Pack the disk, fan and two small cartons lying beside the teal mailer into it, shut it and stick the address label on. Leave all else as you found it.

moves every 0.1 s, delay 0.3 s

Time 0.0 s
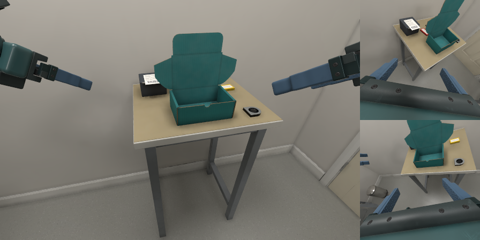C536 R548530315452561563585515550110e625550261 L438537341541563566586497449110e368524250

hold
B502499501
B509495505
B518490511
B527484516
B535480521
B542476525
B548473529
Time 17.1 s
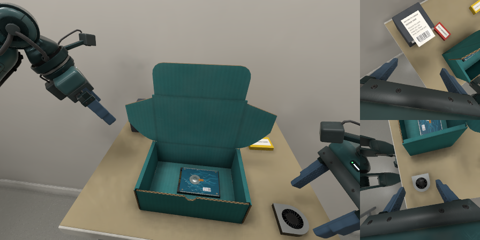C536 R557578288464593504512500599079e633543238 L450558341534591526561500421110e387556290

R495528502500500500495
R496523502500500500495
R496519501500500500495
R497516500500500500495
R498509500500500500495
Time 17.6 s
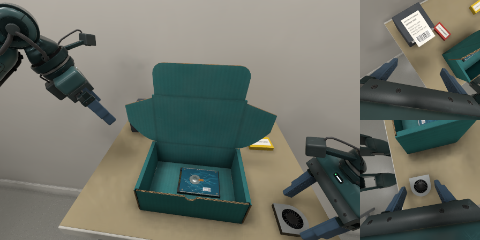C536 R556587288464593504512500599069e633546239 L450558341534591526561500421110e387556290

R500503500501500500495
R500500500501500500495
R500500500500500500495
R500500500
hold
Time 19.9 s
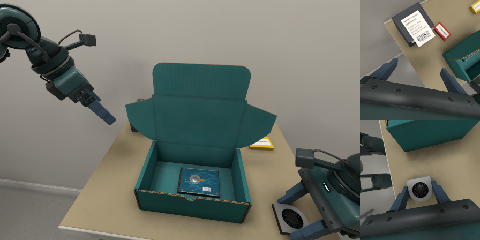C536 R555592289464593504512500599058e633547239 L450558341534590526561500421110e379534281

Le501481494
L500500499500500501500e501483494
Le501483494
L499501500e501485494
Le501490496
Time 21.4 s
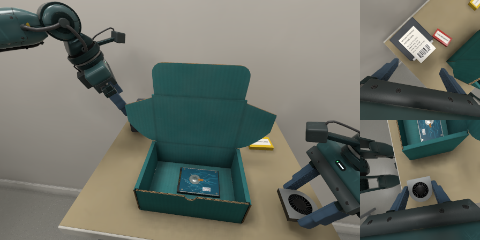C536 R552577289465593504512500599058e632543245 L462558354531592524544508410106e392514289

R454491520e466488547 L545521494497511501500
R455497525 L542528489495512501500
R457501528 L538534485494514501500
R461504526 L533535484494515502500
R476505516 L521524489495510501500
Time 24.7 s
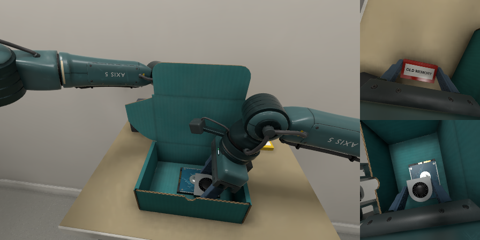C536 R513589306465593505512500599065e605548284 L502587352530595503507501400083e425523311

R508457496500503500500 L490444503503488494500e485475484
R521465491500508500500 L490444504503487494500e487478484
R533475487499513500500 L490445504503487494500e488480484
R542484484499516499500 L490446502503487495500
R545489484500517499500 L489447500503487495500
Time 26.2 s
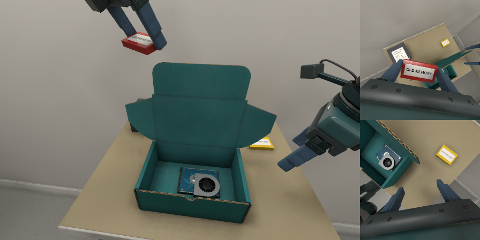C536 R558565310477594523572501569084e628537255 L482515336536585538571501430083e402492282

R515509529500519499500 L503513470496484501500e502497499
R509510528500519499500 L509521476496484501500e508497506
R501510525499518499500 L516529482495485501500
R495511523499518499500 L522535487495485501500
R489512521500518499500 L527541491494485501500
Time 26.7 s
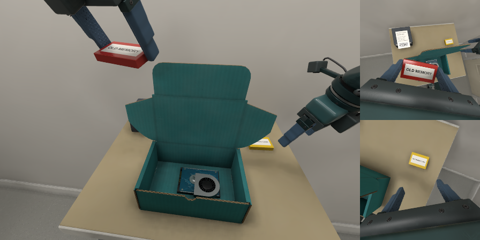C536 R569569327486595528591501541084e627539258 L480517317524587543589498455083e397490273

R485513519500518500500 L530545493494485501500
R483513519499518500500 L531546495495485501500
R484512518499517500500 L531546495495485501500e548489515
R489508511500512499500 L530546494495485501500e551493514
R495503505 L530546494495485501500e552498515
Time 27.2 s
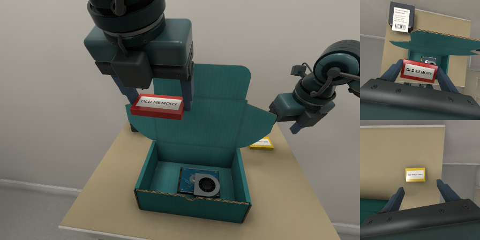C536 R565575338497596529600501509084e620539269 L493538311510591539598497481083e411484279

R499500501500501500500 L530546494495486501500e552504515
L527543495495487501500
L516528497497492500500
L506512499
hold
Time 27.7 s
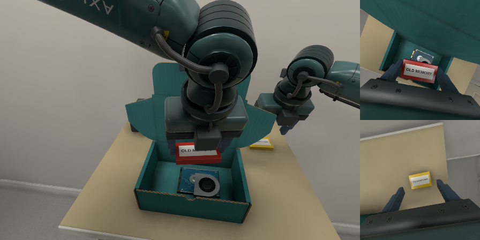C536 R561578343502596528600500495084e614540276 L509562308498595532600499508083e439481287

hold
L500500500
hold
R500502501500500500508 L500502500
R501511503 L499515500
R501520504 L499530500
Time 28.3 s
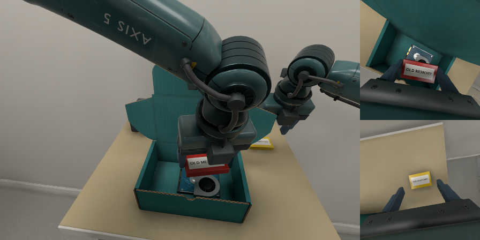C536 R561578342501596529600500495084e614540276 L512568308497595530599499513083e447483289

R501525505500501500500e501506500 L500537500
R501524505 L500536501
R501521504 L499526500
R500519503 L500515500
R500511502 L500506500
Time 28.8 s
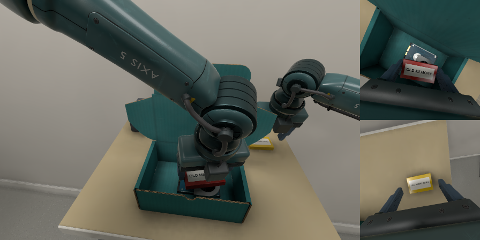C536 R561586344502596529600500494092e614542276 L512580308497595530599499513083e451486292

L500502500
R500500500
hold
R500500500500500500496
hold
R500500500500500500496
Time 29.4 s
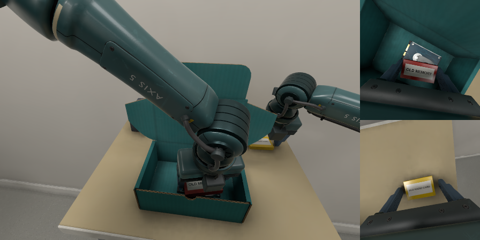C536 R562592346502596529600500494092e614545277 L512586308497595530599499513083e454489294

hold
R500500500500500500496
hold
R500500500500500500496
hold
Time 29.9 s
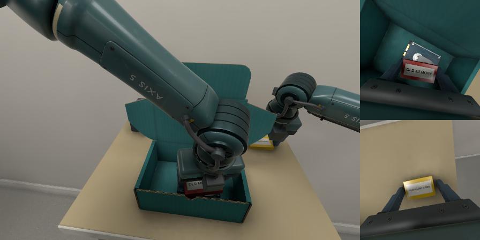C536 R562592346502596529600500494084e614545277 L512586308497595530599499513083e454489294

R500500500500500500496
hold
R500500500500500500496
hold
R500500500500500500496
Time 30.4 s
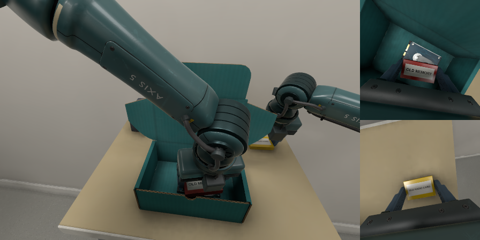C536 R562592346502596529600500494072e614545277 L512586308497595530599499513083e454489294

hold
R500500500500500500496
R500500500500500500505
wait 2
R500482496 L500500500500500500514
R500466492500499500500 L500497500
R505464486501494501500 L500484500
R510474481501488502500 L500469500
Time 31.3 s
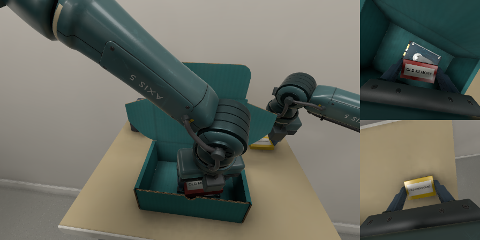C536 R562592345502596528600500494069e614545277 L512586308497595530599499513083e454489294

R513480478501484502500 L497460499500502500500
R512483476501482502500 L493461498500505500500
R506485472501482501500 L485471495501510500500
R498485468500482501500 L478483493501514499500e464493492
R489485463500483501500 L475489492501517499500
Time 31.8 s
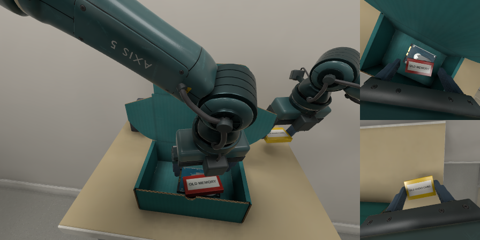C536 R566576336494595530599502512069e620540269 L511572308498595530599499511097e448485291

R481485460500483501500 L474491492501518499500
R476485457500483500500 L475492493501518499500
R473485456500483500500 L477492495501518499500
R470486460500484500500 L479492498501518499500
R468488465499484500500 L480491500501518499500
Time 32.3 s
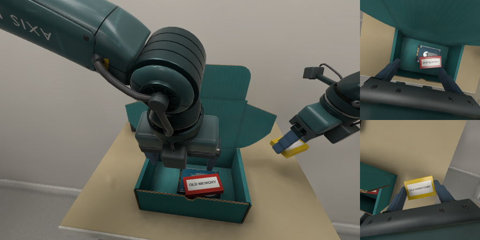C536 R561569317483595528590503543069e627539258 L499564304508595531598497483097e428483287

R465490472499483499500e490488518 L481491503501518499500
R462492479500483499500 L483491504501518499500
R459495487500483500500 L484491505501518499500
R457498494500483500500 L484491506502518499500
R455501503500483499500 L483491506502518499500
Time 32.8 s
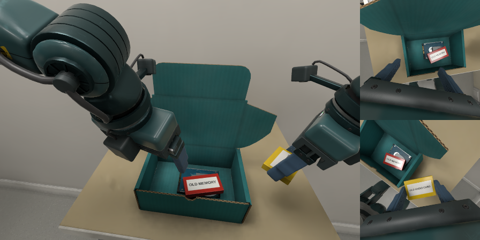C536 R545563299477595522573502569069e625535260 L489560304520594529587496451097e406491284

R453503509500483499500 L482490505501518499500
R450505514500483499500 L481490506501518499500e476521488
R449507517500482500500 L480490506501518499500e479519487
R449507519500482500500 L479489507501518499500
R450507519501483499500 L478488507502519500500
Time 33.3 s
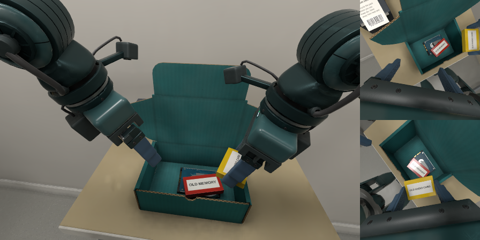C536 R521563298473595514548501588069e610531280 L479555306531592523567496426097e390503280

R452508518501484499500 L477488507502519500500
R457510517501485500500 L476487507501518499500
R473508511500491500500 L475487508501518499500
R491506504 L475487508502518499500
L475487507502519499500
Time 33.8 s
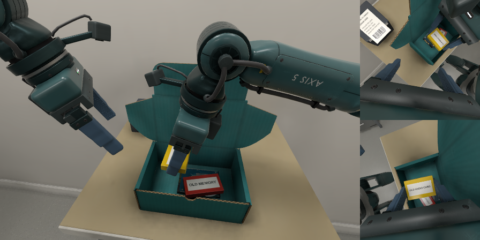C536 R495567308472596505518500598069e585532296 L468549310538591514538498408097e380514274

L476488507501517500500
R500500501 L484492505501511500500
L493496502501505500500
L499499500500502500500
hold
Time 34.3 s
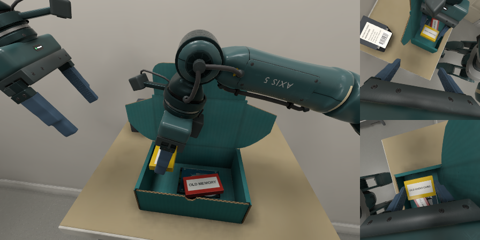C536 R490569310472596504513500599069e579534298 L454542314543590503506500400097e376521270

hold
hold
R500518500
R500537500
R500547500
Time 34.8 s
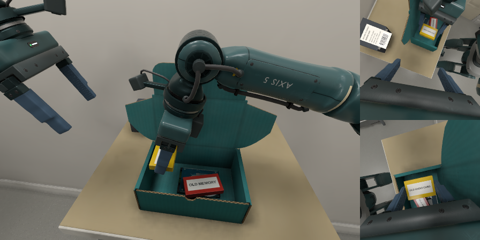C536 R490569310472596504513500599069e579534298 L454542314543590502505500400097e376521270

R500544500
R500534500
R500522500
R500511500
hold
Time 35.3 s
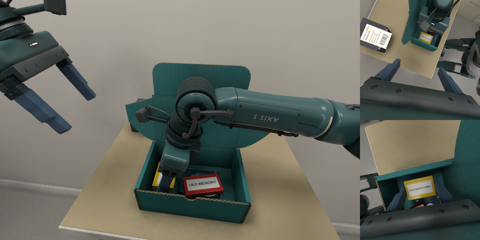C536 R490588310472596503513500599069e580543298 L454542314543590502505500400097e376521270

hold
hold
R500500500500500500514
hold
hold
hold
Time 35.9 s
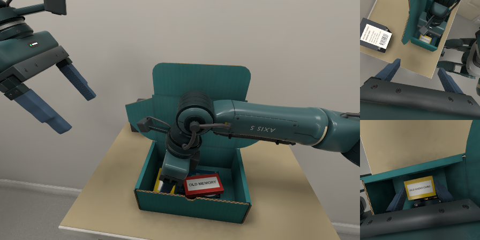C536 R490592310472596503513500599069e580546298 L454542314543590502505500400097e376521270

R500491500
R500476500
R501462500e500477500 Le500500500
R503455499
R510456497
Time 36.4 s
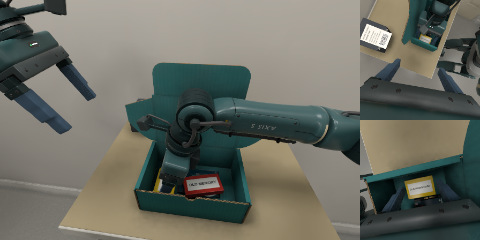C536 R490587310472596503513500599083e580544298 L454542314543590502505500400097e376521270

R520463493501501501500
R532472490 L500500500
R541480488501502501500
R546484487501502501500
R547484488501503502500
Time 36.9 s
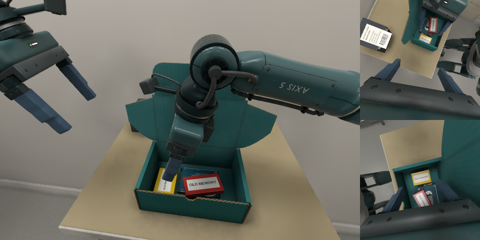C536 R496568308471596505514499599083e583534297 L454542314543590502505500400097e376521270

R547482491501503503500
R547480494500504503500
R547479496500504503500
R547479496501505503500
R547479496501505504500
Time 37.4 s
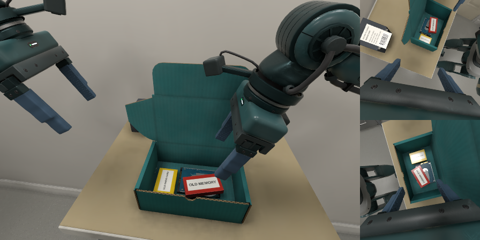C536 R523558302467594509520498598083e609533281 L454542314543590502505500400097e376521270

R547479496500504504500e528499459
R548480496499503503500e523499461
R548481496499503503500
R538485496499503502500
R521492498
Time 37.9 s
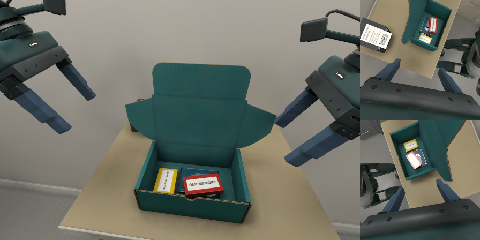C536 R545547300462592512527498596083e623534264 L454542314543590502505500400097e376521270

R506497500
hold
R500500500
hold
hold
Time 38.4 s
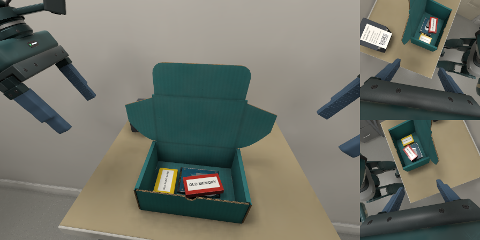C536 R559542299460591513530500595083e629534252 L454541314543590502505500400097e376521270

B496501500
B484502499
B468504499
B455505498
B447506498
B445507497
B449506498
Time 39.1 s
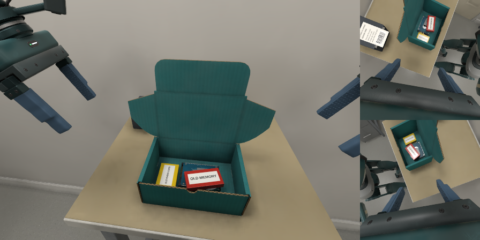C536 R559542299460591512530500595083e629534252 L454542314543590502505500400097e376521270

B460505498
B475503499
hold
hold
hold
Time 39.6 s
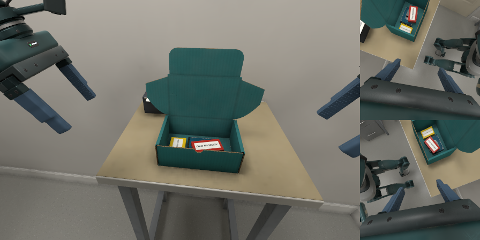C536 R559542299460591513530499595083e629534253 L454541314543590503505501400097e376521271

hold
hold
hold
R502502522500500500460 L506502521500501500460
R503505543501500499460 L511503541501502501460
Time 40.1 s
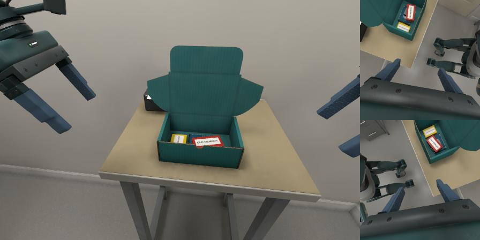C536 R559542299460591513530500595083e629534252 L454541314543590502505500400097e376521270

R503507555500500499460 L515505551500502501460
R503506554501500499460 L515505549501502501460e526487530
R504505552501499499460 L516504548501502500460e528488529
R504505552501498499467 L517504548501502500460
R504503553501495499500 L518505548501503500460
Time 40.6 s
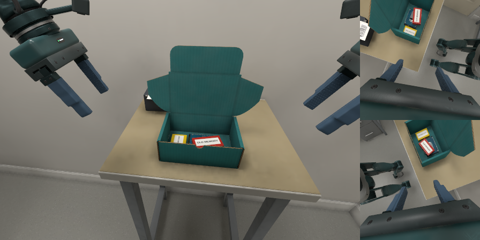C536 R559543313461591513530499595064e625535261 L457542328542591501503500400079e382517279

R503502552502491499500 L519505547501505500500
R495503550501488500500 L522507546501507501500
R488507545500487501500 L523508541501509501500
R489506529500491501500 L517506527501507500500
R495502513501496500500 L507502512
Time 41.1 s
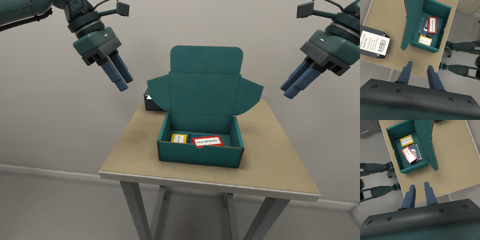C536 R561545341461592511522498597022e613533277 L466545353542591500497501400034e399513296

hold
L500499500501500500500
hold
hold
R491506501 L509505499
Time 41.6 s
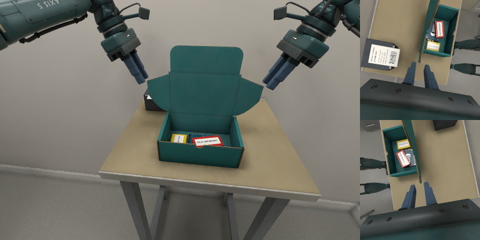C536 R558547354459591506509498600022e601531287 L473547365541591496488502401021e413515305

R481511503 L519510499
R477514504499500500500 L524513499499501500500e512500505
R479512503499501500500 L521512498
R487508501 L513507499
hold
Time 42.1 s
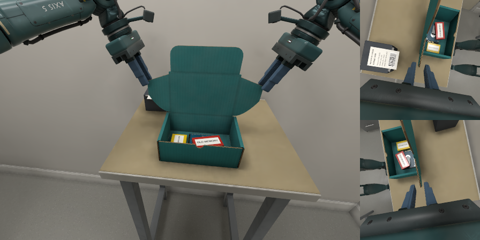C536 R554549354459591506509498600022e600533288 L477549365541591497488502401021e414515305

L500500500
hold
hold
hold
R501500501
hold
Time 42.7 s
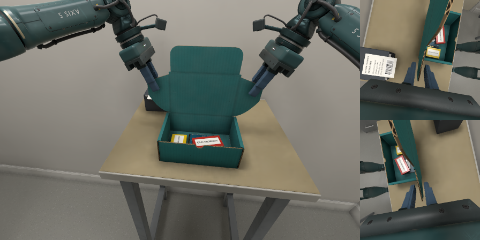C536 R548553355459591505510499599022e598534289 L483553364541591496487502401021e417515307

hold
hold
R500499500500500500478 L500500500500500500478
hold
R500500500
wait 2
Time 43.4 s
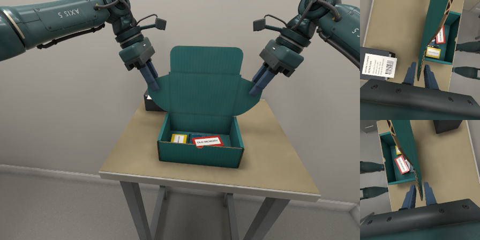C536 R548552355459591505510499599017e598534290 L483552364541591496487502401020e417515307

hold
R500500499500504500500 L500500499499496500500
R499500497499511500500 L500500497499488500500
R499500495499517500500 L500500495499483500500
R498500495499519500500 L500500494499481500500
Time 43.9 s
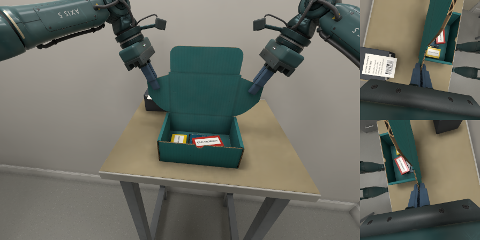C536 R548552355459591505510499599002e598534290 L483552364541591496487502401002e417515307

R498500495499519500500 L501500494500481500500
R497500494500519500500 L501500494500481500500
R497500494500519500500e510496492 L502500494500481500500
R496500495499519500500 L502500494499481500500
R496500495499519500500 L503500495500481500500
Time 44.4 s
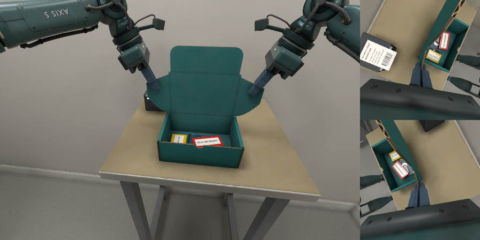C536 R548552353462591516537500593002e603535286 L483552362541591507515500401002e411513303

R496501495500519500500 L503500495500481500500
R495501495500519500500 L503500494500481500500e500486492
R495501496500519500500 L504500494500481500500
R495501496500519500500 L504500495500481500500
R495501496500519500500 L504500495500481500500
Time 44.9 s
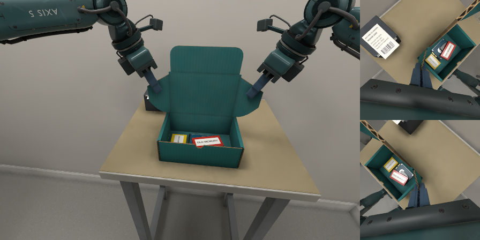C536 R546552350470591529570499572002e608533282 L484552359536591522551500414002e408507298

R494501497500519500500 L505500495500481500500
R494501497500519500500 L505500495501481500500
R494501497501519500500 L505500495501481500500
R494501496502519500500 L505501495502482500500
R494502496502519500500 L506501496502482499500
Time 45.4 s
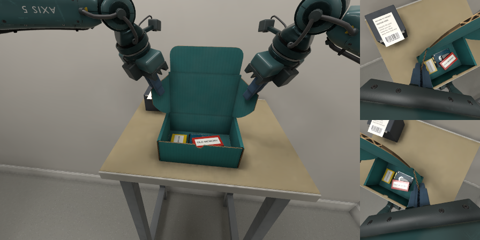C536 R544553348481590538588499547002e608532282 L486552356528590533575500434002e409501295

R494502497502518500500 L506501496502481499500
R494502497503518501500 L506501495503481499500e517483494
R494503496505518501500 L505502494505482498500e516483492
R494504495507517501500 L505503493507484497500e515484492
R494505494508515501500 L504504493508485497500
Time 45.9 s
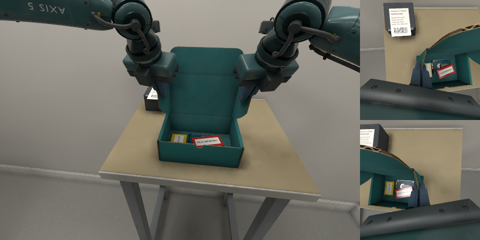C536 R540553346496588547599499510002e604529285 L489553354515588545595500467002e417492292

R495506493510512501500 L503506492510488497500e510491495
R497509491514506499500 L501508490514494497500e501498498
R498511489517501498500 L499510488517498498500e499500499
R499512488518500497500 L499511488517500498500e498505504
R499513489517500497500 L499512489517500498500e501510510
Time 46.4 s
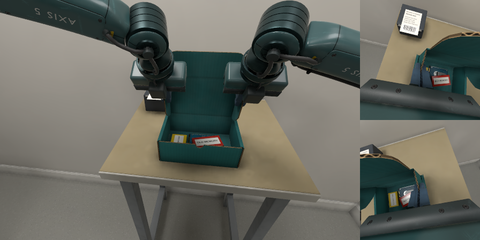C536 R537555343509579561599502483002e603529285 L491555350506579561600498493002e422487289

R499514491517500497500 L499513490517500498500
R499512493514500498500 L500511492514500498500
hold
R500502499
hold
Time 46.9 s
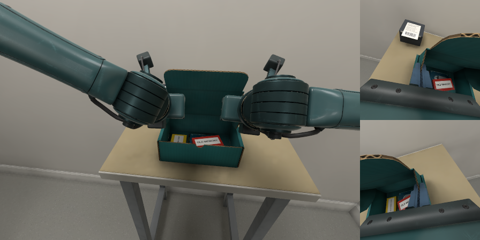C536 R537561338511556582599503484003e605533284 L490560345508556583600497492002e423489292

hold
R500501500499500500522
hold
hold
hold
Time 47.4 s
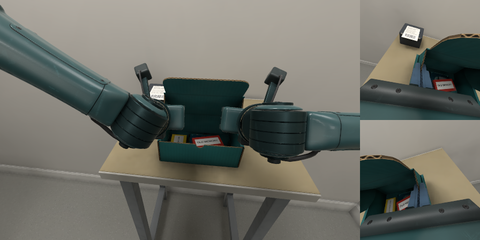C536 R537562337511551585599504485002e606535284 L490562344508550586600496492002e425490293

hold
hold
R500492495
R499479485
R500472480498500504500e503482494
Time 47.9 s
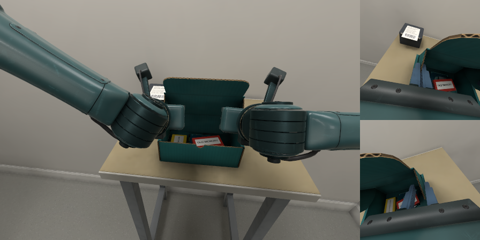C536 R537562337511552585599504485024e606535284 L490561343508551586600496492002e425490293

R503476481495500509500
R506483483492500513500
R507487485491501515500
R507489488490501515500
R507490490490500515500
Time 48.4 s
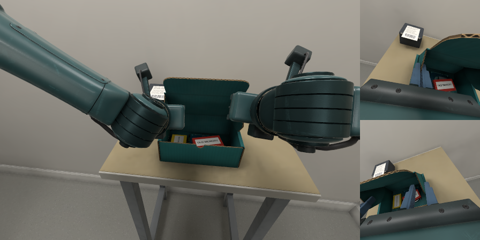C536 R537552329507557582598511484024e608530282 L490562344508551586600496492002e425490293

R507492492490500516500
R507494495491500516500
R507497498491499516500
R507498501490499516500
R507498502490499516500
